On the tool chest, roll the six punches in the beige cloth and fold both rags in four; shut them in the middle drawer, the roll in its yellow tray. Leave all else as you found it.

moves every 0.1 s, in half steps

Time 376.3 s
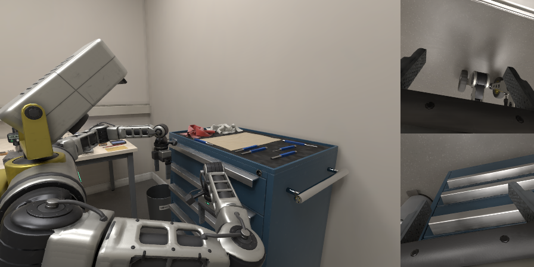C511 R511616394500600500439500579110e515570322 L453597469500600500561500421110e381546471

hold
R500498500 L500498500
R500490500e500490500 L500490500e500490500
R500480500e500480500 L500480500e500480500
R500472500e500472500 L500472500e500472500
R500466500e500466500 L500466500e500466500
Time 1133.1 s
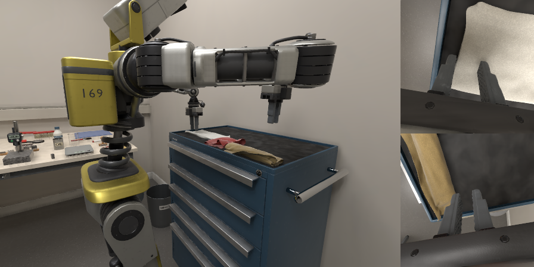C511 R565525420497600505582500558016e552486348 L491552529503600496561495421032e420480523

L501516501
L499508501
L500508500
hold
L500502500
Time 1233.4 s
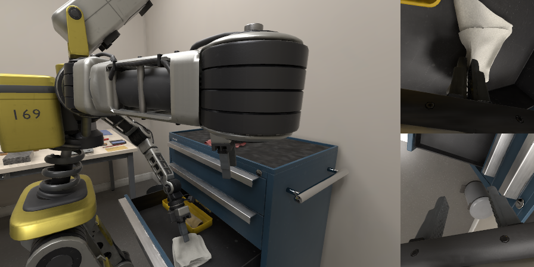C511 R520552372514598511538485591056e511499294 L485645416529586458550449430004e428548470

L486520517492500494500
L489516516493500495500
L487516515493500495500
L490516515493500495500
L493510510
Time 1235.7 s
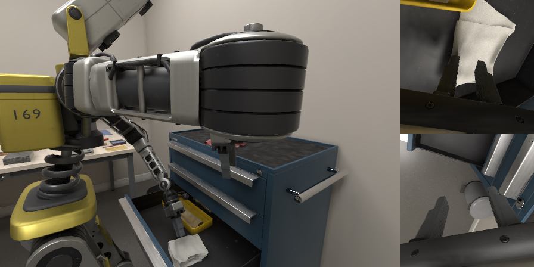C511 R520552372514598511538485591056e511499294 L480644423533582453547443433024e419549477

L493482510
L492482509
L493484510
L497490505
hold
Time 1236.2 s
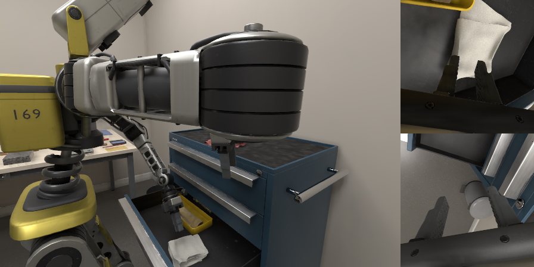C511 R520552372514598511538485591056e511499294 L479640425533582453547443433024e418545481

hold
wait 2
L493474507508500506526e503480517
L489448516518498512500e498466530
L490436525523498516500e497462532
L487434525525498517500
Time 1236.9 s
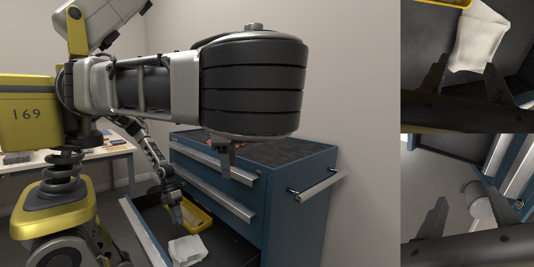C511 R520552372514598511538485591056e511499294 L477631428527589463552454428050e418540486

L486430524526498518500
L486428524525498520500
L489424524520498516500
L492416519516500511500
L494410515513500509500
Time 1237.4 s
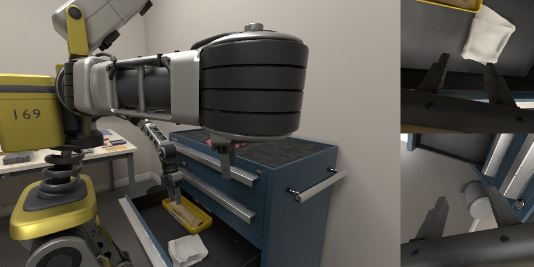C511 R520552372514598511538485591056e511499294 L473611435514597483558477422050e421527492

L495410514512498508500
L495410514512498508500
L495410514512500508500
L497408515512500508500
L497410515513498506500e515436506
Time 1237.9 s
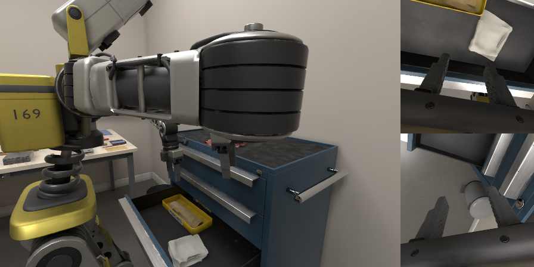C511 R520552372514598511538485591056e511499294 L472586439508599494560490421050e423513496

L501414513511500505500e511442505
L509420508507500505500e508452503
L512422508
L513424506503500502500
L513424506
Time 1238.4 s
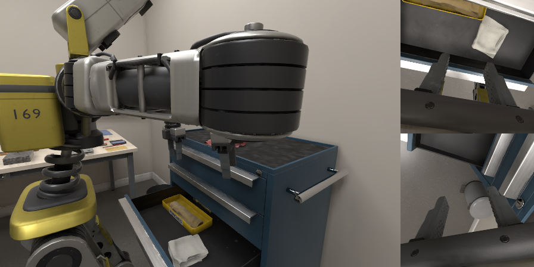C511 R520552372514598511538485591056e511499294 L474564441505600500561497421050e426499496

L514424507503500502500
L513424509503500502500
L514424507504500501500
L532440517
L556462531e515468486
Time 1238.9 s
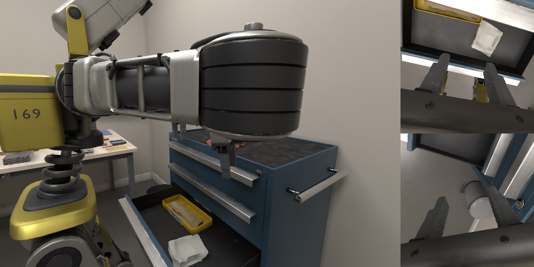C511 R520552372514598511538485591056e511499294 L479544444505600503561500421050e427489495

L571476542e519474484
L574478544
L573478543
L574478541
L570490539
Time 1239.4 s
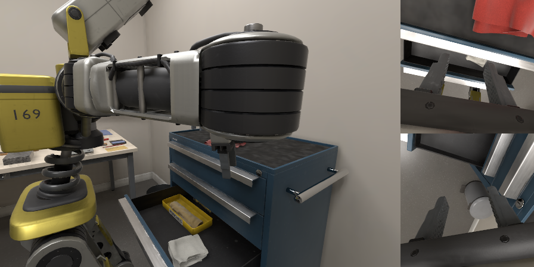C511 R520552372514598511538485591056e511499294 L499537455504600503561500421050e434485489

L563506536
L558518535
L558520535
L557520534
L557520534
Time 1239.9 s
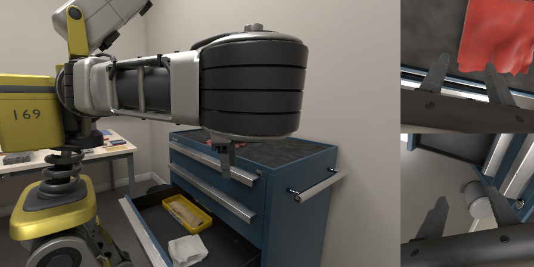C511 R520552372514598511538485591056e511499294 L515541465504600503561500421050e443488482

L539514524
L516506511
hold
hold
hold
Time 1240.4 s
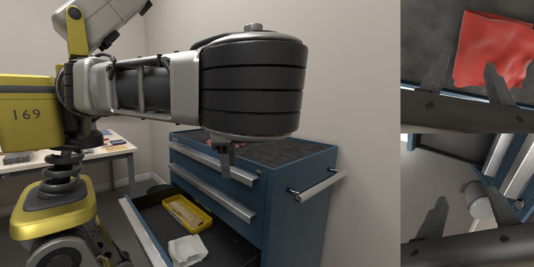C511 R520552372514598511538485591056e511499294 L520542468504600503561500421050e447490478

hold
L503516502495500497496
L505534503490500493500
L507542505488500492500
L508536503491500492500
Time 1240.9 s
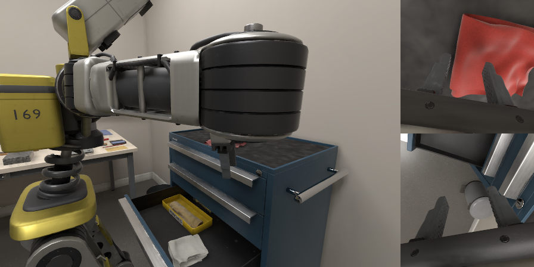C511 R520552372514598511538485591056e511499294 L521549469509600497561492421046e445494480

L503526502493500495500
L500514500
L500510500
L500510500
L500510500
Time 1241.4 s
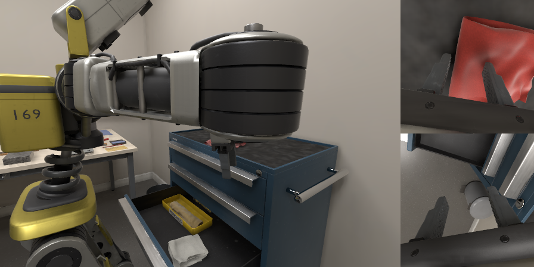C511 R520552372514598511538485591056e511499294 L522553469510599495561489421046e444497481

L500508500
hold
hold
hold
L501500498500500500497
L502500497
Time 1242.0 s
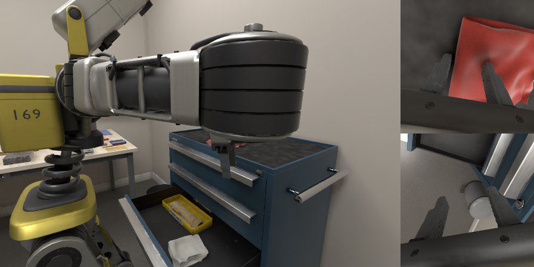C511 R520552372514598511538485591056e511499294 L522554469510599495561490421043e445497481

L502500497
L502500497500500500497
L502500497
L502500497500500500497
L502500497
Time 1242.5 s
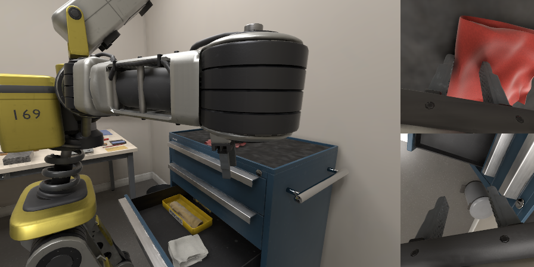C511 R520552372514598511538485591056e511499294 L522554468510599495561490421037e445497480

L502500497500500500497
hold
L503500499500500500497
L504500498
L502500497500500500497
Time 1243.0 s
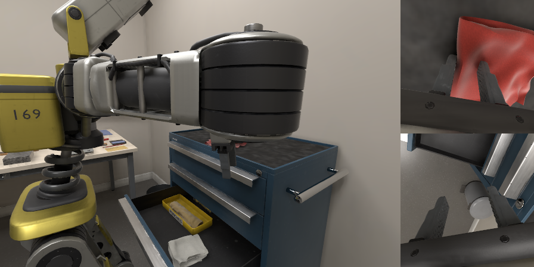C511 R520552372514598511538485591056e511499294 L523554467510599495561490421028e446497479

L502500497
L502500497501500498497
L502500497
L502500497500500500497
hold
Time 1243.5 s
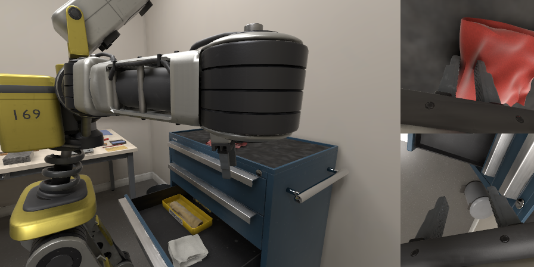C511 R520552372514598511538485591056e511499294 L524554467511599495561490421022e446497479

L502500497500500500497
hold
L500500500500500500497
hold
L500500500500500500497
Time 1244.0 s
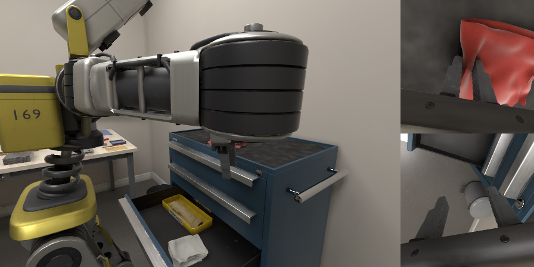C511 R520552372514598511538485591056e511499294 L524554466511599495561490421013e447497479

hold
L500500500500500500497
hold
L500500500500500500497
L500500500500500500495
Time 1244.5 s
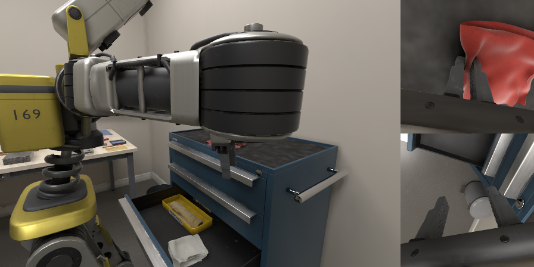C511 R520552372514598511538485591056e511499294 L524554466511599495561490421008e447497479

hold
L500502500500500500497
hold
L500502500500500500497
hold
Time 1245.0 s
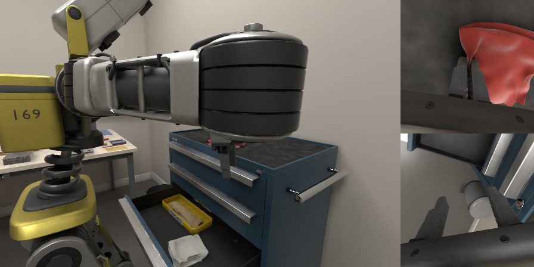C511 R520552372514598511538485591056e511499294 L524554466511599495561490421003e447497479

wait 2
L501496498
L502490497
L503486495
L503486495
L502484497
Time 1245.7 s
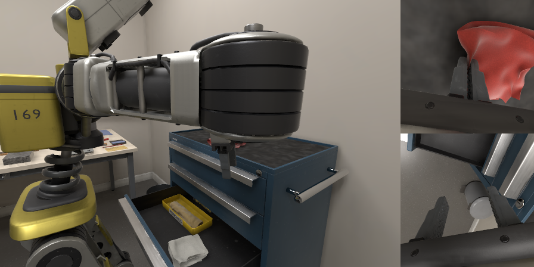C511 R520552372514598511538485591056e511499294 L524551465511599495561490421003e447496478

L502484497
L502484497
L504484498
L505476496
L506470492
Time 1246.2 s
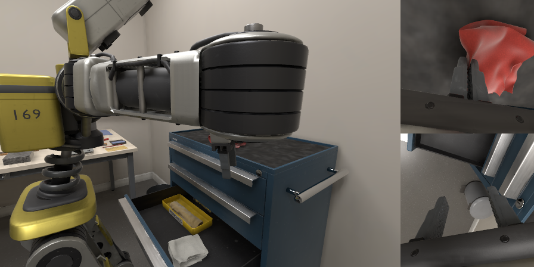C511 R520552372514598511538485591056e511499294 L525546465511599495561490421003e448494477

L505466489
L505466489
L506464492
L506466492
L506466492
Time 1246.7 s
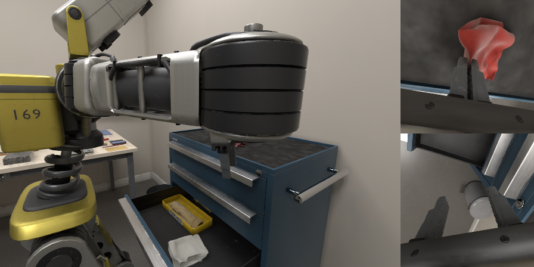C511 R520552372514598511538485591056e511499294 L527537462511599495561490421003e450489474

L506466492
L500464493
L498460496
L497458498
L495460497
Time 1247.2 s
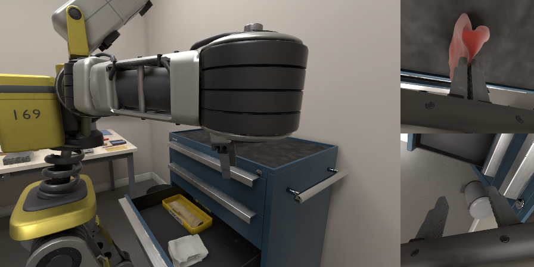C511 R520552372514598511538485591056e511499294 L527527460511599495561490421003e450484471

L497460498
L497460498
L498460496
L496464495
L497478498
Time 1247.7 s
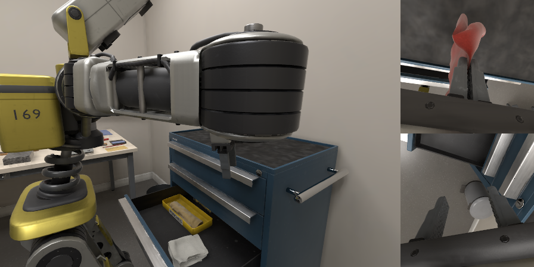C511 R520552372514598511538485591056e511499294 L526516460511599495561490421003e450478469

hold
L501500503
hold
L500500500
hold
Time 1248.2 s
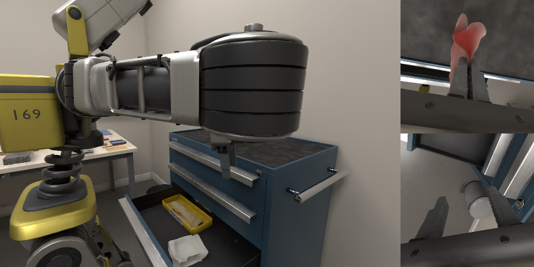C511 R520552372514598511538485591056e511499294 L526515460511599495561490421003e450478469

hold
hold
hold
hold
hold
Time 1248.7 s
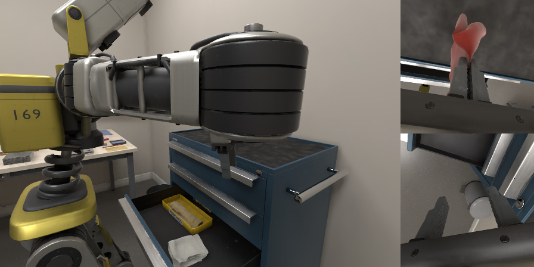C511 R520552372514598511538485591056e511499294 L526515460511599495561490421003e450478469

hold
hold
hold
L472498488499500502500
L442496475498500503500
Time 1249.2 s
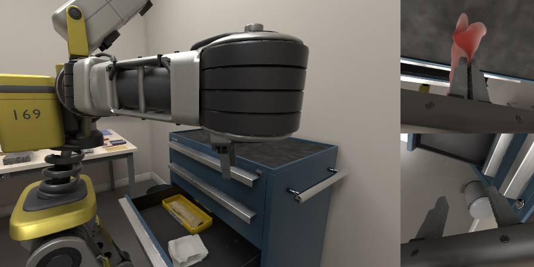C511 R520552372514598511538485591056e511499294 L524515459510599495561490421003e449478471

L427494472496502502500
L428496470495502504500
L429496468495500507500e461492539
L431496470
L436500470496502502500
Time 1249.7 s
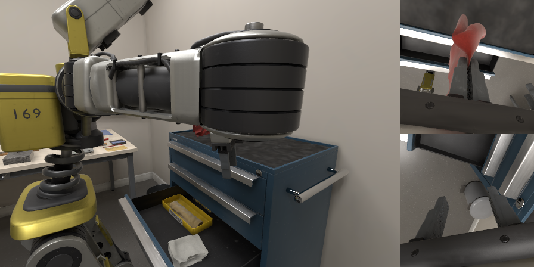C511 R520552372514598511538485591056e511499294 L505514451507599493561490421003e437477484

L439506468
L445508467497502501500
L445508467
L445510467497502501500
L444510469497504498500
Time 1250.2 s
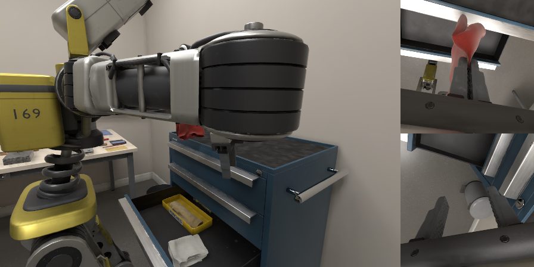C511 R520552372514598511538485591056e511499294 L489516442507599490559488420003e430478491

L444508469
L448510469497502501500
L461530478497502501500e485510511
L476552486e487516513
L484564491498500499500
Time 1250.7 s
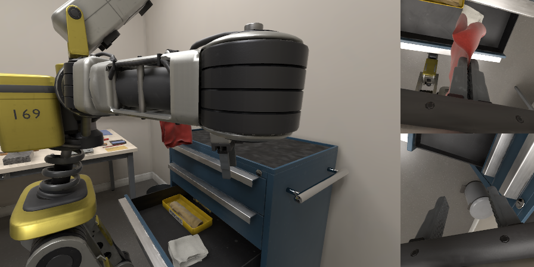C511 R520552372514598511538485591056e511499294 L478523436508599488557486419003e425480494

L484564491497500498500
L484562491
L484562491498500499500
L484562491498500499500
L484564491
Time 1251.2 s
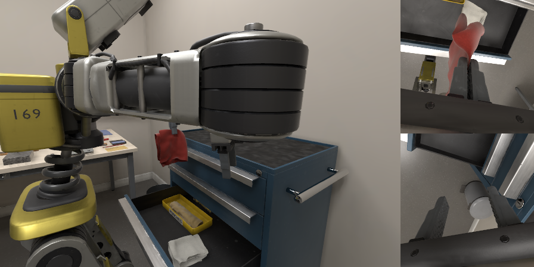C511 R520552372514598511538485591056e511499294 L473540433510599487557483420003e423489497

L489572495498500499500
L497580498
L498584499
L498586499
L498586499e502540497
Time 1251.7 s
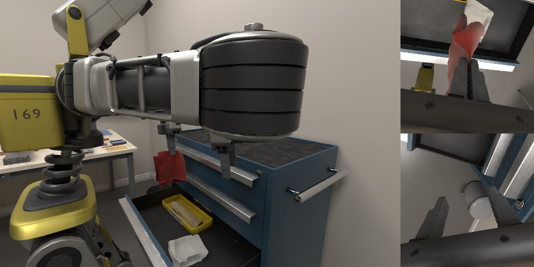C511 R520552372514598511538485591056e511499294 L472562432510599486557483420003e423501498

L500584500e503538495
L500584500e502542494
L500584500
L498584499
L498586499
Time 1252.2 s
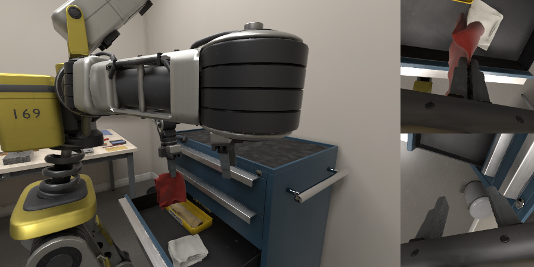C511 R520552372514598511538485591056e511499294 L472585432510599486557483420003e424513495

L498586499
L500578500
L500548500
hold
hold
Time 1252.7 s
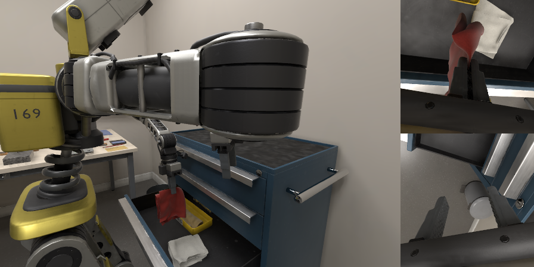C511 R520552372514598511538485591056e511499294 L471601432510598486557483420003e424522493

hold
hold
hold
hold
hold
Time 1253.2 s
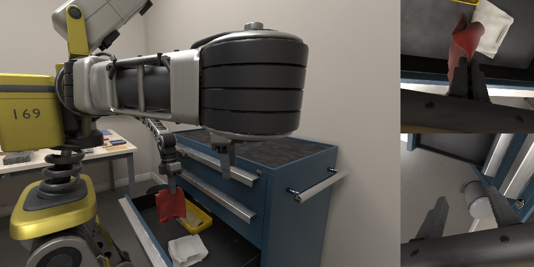C511 R520552372514598511538485591056e511499294 L471601432510598486557483420003e424521493

hold
hold
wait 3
L503522495498500499500
L508546488
L509556487497500498500
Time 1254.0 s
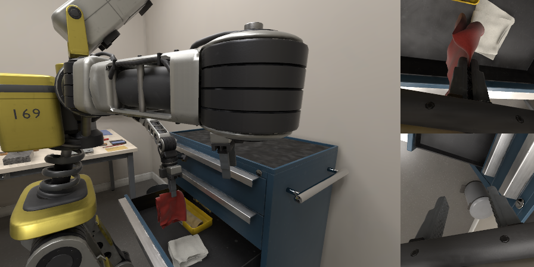C511 R520552372514598511538485591056e511499294 L472606431510598485557482420003e425524491

L509554487
L510552490497500498500
L508550488
L502544497
L495538507499500497500
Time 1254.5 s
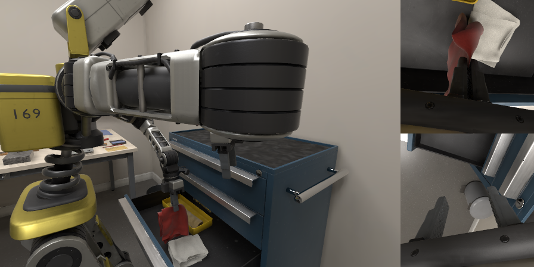C511 R520552372514598511538485591056e511499294 L474620428511598483557480420003e426532486

L483532525497500498500
L468530539494500498500
L464528546492502497500
L465528544492502497500
L471528538492500497500
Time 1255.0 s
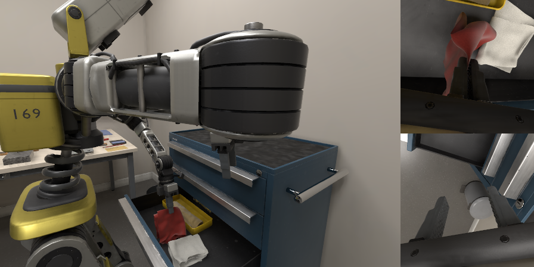C511 R520552372514598511538485591056e511499294 L467628438514597478556474421003e416534491

L476530532492500497500
L480530530492500497500
L479530527493500495500
L479530527493500495500
L479532527492500497500
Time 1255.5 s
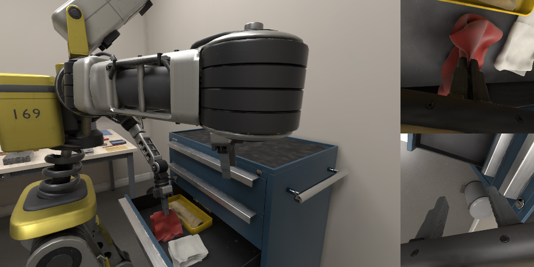C511 R520552372514598511538485591056e511499294 L461636446517594472555467423003e409535493

L478534529491502496500
L476534532489502495500
L476536532487500494500
L476536532488500492500
L476534532490502493500
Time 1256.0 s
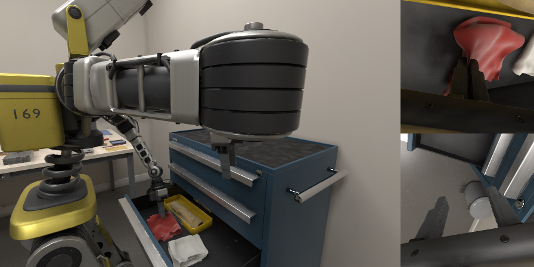C511 R520552372514598511538485591056e511499294 L454646454521590462553457427003e402539492

L478530529492502494500
L486518517
L495506507
hold
hold
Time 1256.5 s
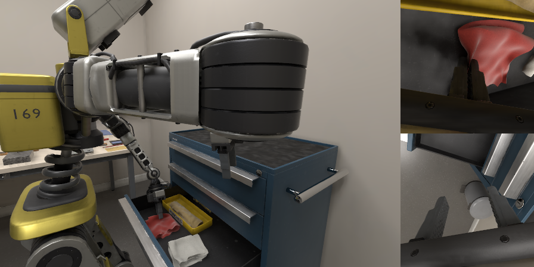C511 R520552372514598511538485591056e511499294 L451650459523588459551453428003e397543490

L501498498500500500521
L501496498
L500496500
L500496500
L498490503
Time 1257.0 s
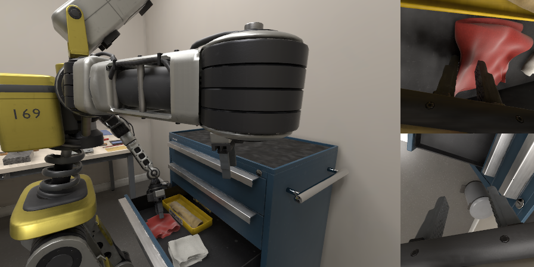C511 R520552372514598511538485591056e511499294 L451649458523588459551453428024e397543490

L495484507
L493476510
L493468510
L495460511
L496454509498500499500
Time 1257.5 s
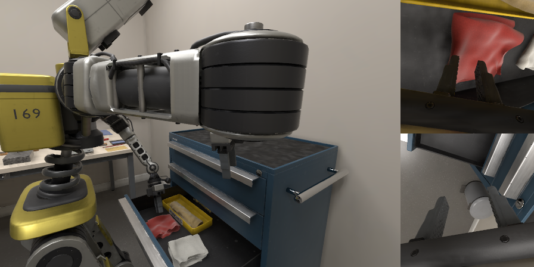C511 R520552372514598511538485591056e511499294 L450642461523588459551453428024e394537495

L493448507498498496500e479462524
L489446502495498494500e470460523
L487444501494498491500
L487444501494498491500
L488444499494498491500
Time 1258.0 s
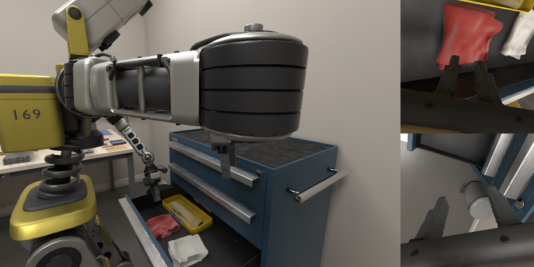C511 R520552372514598511538485591056e511499294 L447627462529585456549448431024e385527500

L488448499496498492500
L493466500496498495500
hold
hold
hold
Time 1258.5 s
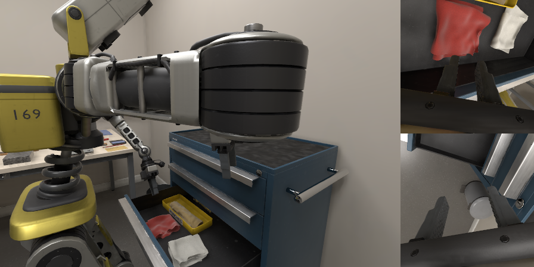C511 R520552372514598511538485591056e511499294 L446620462533583454548444433024e379523501

hold
hold
L489484498501488496495
L478468492500474493500
L468462490500468490495
L463468487498470489500
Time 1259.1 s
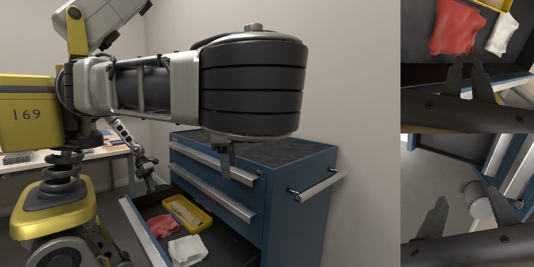C511 R520552372514598511538485591056e511499294 L441614461543581461555442440014e371518501

L465476488497476491495
L467484487496480492500
L469486488497482493497
L472490491497484493500
L479494495499488494497
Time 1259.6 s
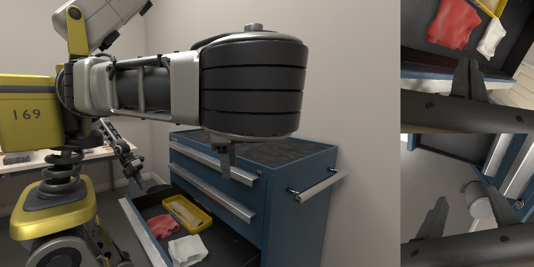C511 R520552372514598511538485591056e511499294 L433610458556576468561436453001e357515496

L482498495499492497500
L483498493498492496500
L485496494498492496500
L483498493498492496500
L483498496499492497500
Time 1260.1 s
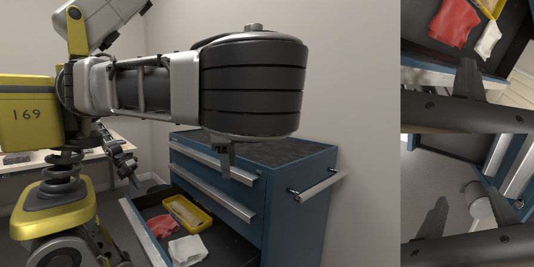C511 R520552372514598511538485591056e511499294 L428609456561574471562433459000e349516492

L483498493498492496500
L480498494499490494500
L477500494499490494500
L475500495498488496500
L476500496498488496500
